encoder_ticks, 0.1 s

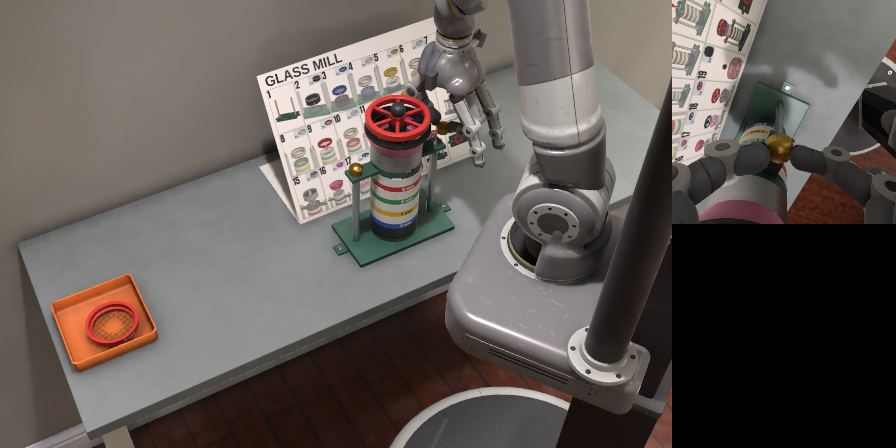R joints -5 12 -51 133 2 47 123, 331 -255 221, 0 0 -100, -98 22 0, 16, tips 0 -24 158, 30 95 176, 0 15 160, -30 94 176. Torso joints 772. Base. Camera -72 879 1235, 33 -60 -73, -88 -47 -2
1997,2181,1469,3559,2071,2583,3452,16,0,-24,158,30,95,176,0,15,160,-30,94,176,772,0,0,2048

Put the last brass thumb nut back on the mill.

1977,2181,1475,3564,2073,2578,3478,1,0,-19,156,30,95,176,0,7,156,-30,94,176,772,0,0,2048
